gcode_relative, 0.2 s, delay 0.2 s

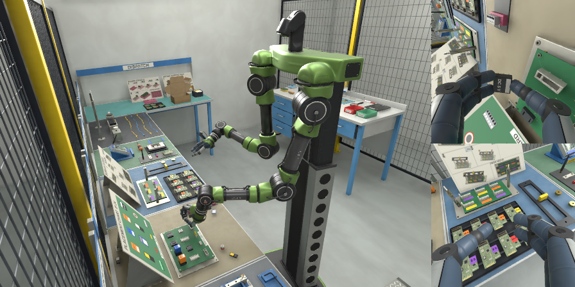R 439 -429 1073, 80 -18 -57, -23 -97 0, 30, tips 0 -24 145, 12 23 146, -12 23 146. L 586 -7 940, 44 -68 -58, -10 61 -79, 19, tips 0 17 144, 12 -19 146, -12 -19 146. Base. Camera 701 1094 1866, -23 -87 -43, -96 28 -5

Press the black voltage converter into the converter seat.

T1 G91 G1 X0.0 Y0.0 Z0.0 A0.0 B0.0 C0.0 S30.0
T2 G91 G1 X16.2 Y8.1 Z-0.5 A11.3 B-3.9 C-15.3 S4.5
